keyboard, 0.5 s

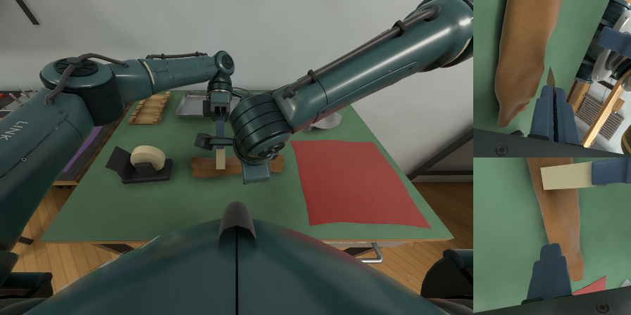R 29 323 252, 1 90 43, -12 -43 90, 0. L -44 326 320, 0 65 -76, 11 -76 -64, 1. Base. Head 0 50. Camera 1228, 0 77 64, 100 0 0

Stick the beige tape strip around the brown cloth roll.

R> a28 f5 s1 i3 L> f11 s10 x1
